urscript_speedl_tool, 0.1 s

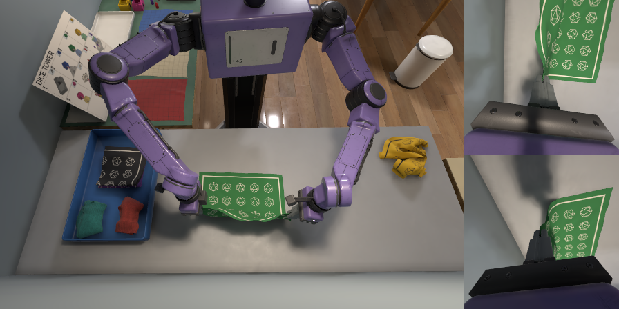R -121 804 172, 9 98 -15, 4 15 99, 2. L 186 805 155, -34 94 -10, 9 14 99, 2. Base. Camera 1757, -1 91 42, 100 1 0

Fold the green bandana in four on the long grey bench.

speedl(in_tool([0.013, 0.110, 0.002, -0.01, -0.02, -0.12]), a=5) # right
rq_move(244) # right
speedl(in_tool([0.018, 0.112, 0.003, -0.05, -0.02, 0.28]), a=5) # left
rq_move(250) # left
set_base([0.000, 0.000, 0.00])
